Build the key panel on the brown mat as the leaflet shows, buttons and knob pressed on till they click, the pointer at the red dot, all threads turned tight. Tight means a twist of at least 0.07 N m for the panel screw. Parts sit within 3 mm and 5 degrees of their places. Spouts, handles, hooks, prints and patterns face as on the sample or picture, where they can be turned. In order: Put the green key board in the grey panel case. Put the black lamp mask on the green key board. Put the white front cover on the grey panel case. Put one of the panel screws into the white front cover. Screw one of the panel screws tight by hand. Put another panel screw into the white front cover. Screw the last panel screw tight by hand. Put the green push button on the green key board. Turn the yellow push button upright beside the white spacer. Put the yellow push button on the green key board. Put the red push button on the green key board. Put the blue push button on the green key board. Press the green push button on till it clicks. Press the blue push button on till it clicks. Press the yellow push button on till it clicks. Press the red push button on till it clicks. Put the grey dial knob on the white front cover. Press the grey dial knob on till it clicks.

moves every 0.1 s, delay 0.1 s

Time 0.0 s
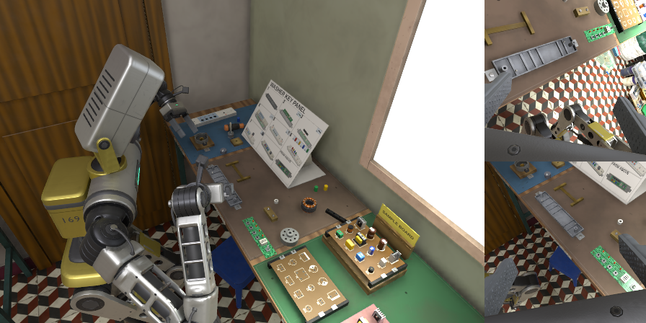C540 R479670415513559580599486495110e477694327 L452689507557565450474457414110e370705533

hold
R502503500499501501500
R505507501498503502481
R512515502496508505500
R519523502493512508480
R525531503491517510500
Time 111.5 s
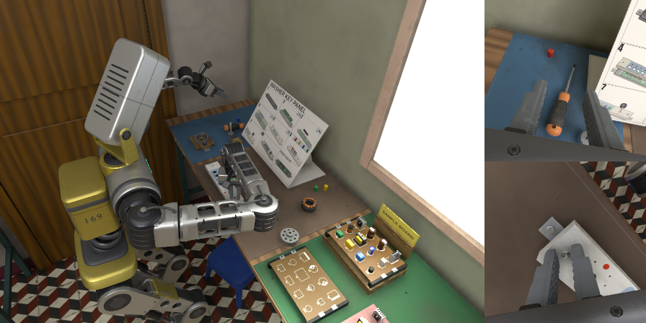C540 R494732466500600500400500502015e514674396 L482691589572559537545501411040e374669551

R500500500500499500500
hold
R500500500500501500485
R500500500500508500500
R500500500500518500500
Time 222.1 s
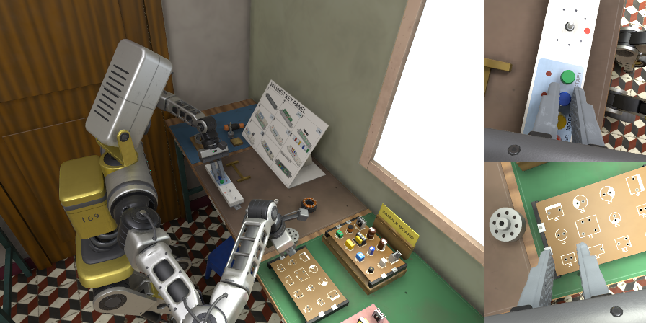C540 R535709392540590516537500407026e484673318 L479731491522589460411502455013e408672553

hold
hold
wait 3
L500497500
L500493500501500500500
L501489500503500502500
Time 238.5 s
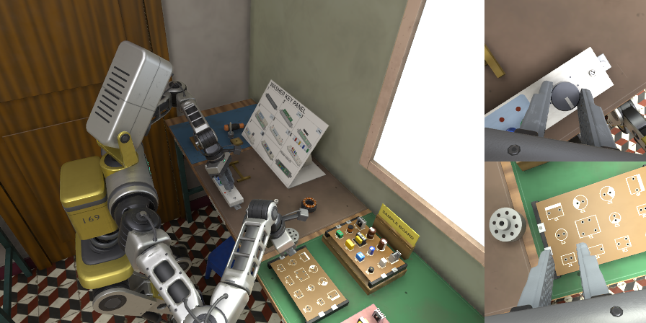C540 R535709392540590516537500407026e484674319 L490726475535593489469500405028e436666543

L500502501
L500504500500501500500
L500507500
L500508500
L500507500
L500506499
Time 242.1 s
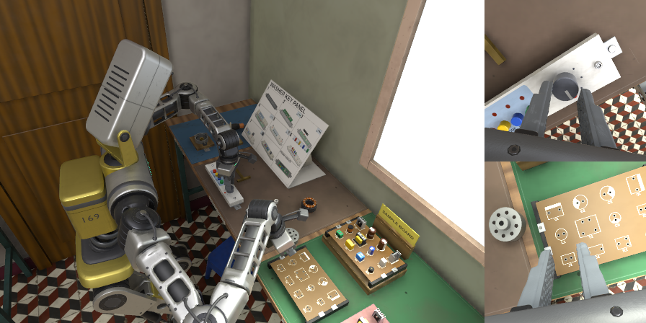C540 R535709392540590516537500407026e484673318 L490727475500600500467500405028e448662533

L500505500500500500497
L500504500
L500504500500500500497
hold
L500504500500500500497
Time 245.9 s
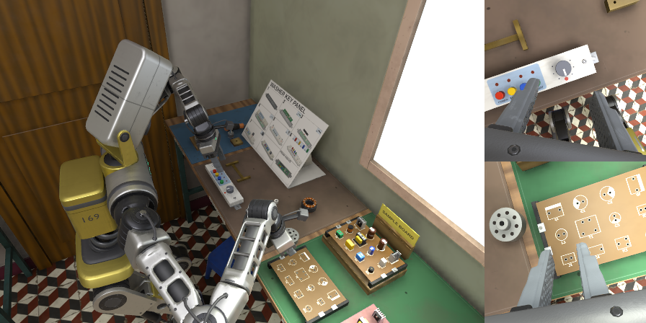C540 R535709392540590516537500407026e484673318 L483700475535594498493500400069e433649542

hold
L500501500500500500500
hold
hold
hold
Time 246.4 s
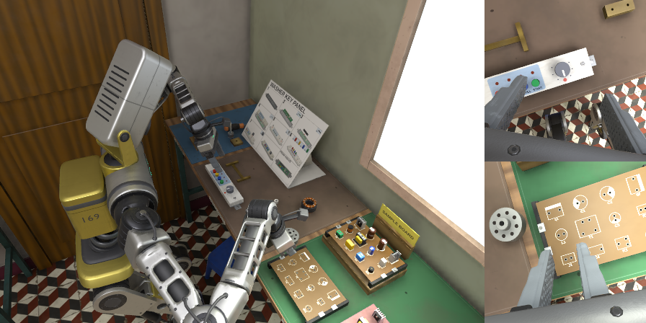C540 R535709392540590516537500407026e484673318 L482698475538593498495500400080e432649542

hold
L500500500
hold
hold
hold
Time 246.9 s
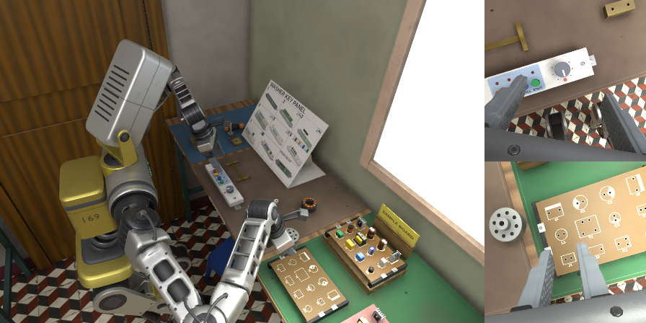C540 R535709392540590516537500407026e484673318 L482698475537593498495500400080e433649542

done
